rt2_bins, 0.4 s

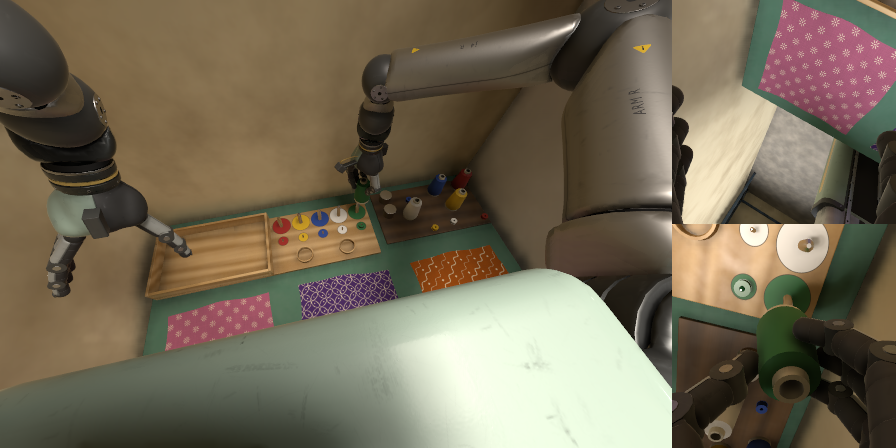R 533 -187 963, 1 1 -100, 94 35 1, 36, tips 0 -25 144, 23 15 145, 0 29 147, -23 19 145. L 314 288 1148, -31 29 -91, 25 -89 -37, 126, tips 0 76 145, 23 -74 147, 0 -74 147, -23 -74 147. Base. Head -12 60. Camera 118 -14 1494, 49 -10 -87, -21 -98 0

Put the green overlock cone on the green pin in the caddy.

0 129 132 124 128 128 128 211 128 128 128 128 128 128 128 128 128 128 128 128 128 128 128 128 128 128 0 128 128 128 128 128 128 128 128 128 128 128 128 128 128 128 128 128
